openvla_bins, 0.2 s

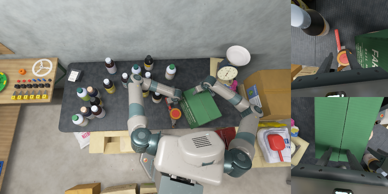R 452 -40 1346, -1 26 97, -94 34 -10, 61. L 243 65 1428, 2 33 95, 95 -30 9, 56. Base. Camera 2279, -2 -32 -95

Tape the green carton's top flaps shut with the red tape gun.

128 129 130 128 128 128 105 128 128 128 128 128 128 111 128 128 128
